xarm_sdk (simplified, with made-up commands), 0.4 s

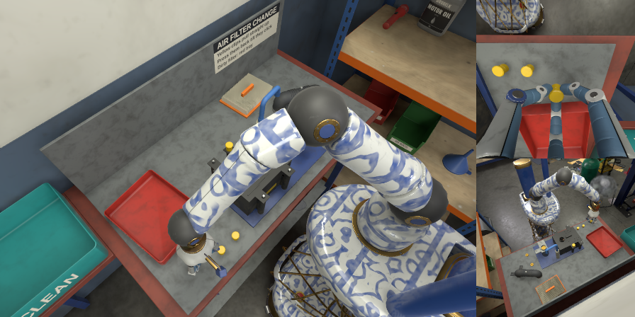R 370 378 906, 1 -2 -100, 49 87 -1, 15, tips 0 -14 146, 14 9 146, -13 8 147. Base. Camera 160 459 1725, 36 -39 -85, -73 -69 1
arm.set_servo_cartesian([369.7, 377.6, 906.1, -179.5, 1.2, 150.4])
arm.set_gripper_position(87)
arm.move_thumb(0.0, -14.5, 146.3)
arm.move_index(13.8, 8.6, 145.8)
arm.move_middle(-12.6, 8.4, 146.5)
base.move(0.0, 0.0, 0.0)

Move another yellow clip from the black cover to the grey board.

arm.set_servo_cartesian([361.8, 387.5, 850.7, -179.8, 1.4, 150.4])
arm.set_gripper_position(0)
arm.move_thumb(0.0, -0.9, 139.3)
arm.move_index(-1.7, 0.6, 136.8)
arm.move_middle(4.9, -2.6, 135.5)
base.move(0.0, -0.1, 0.0)
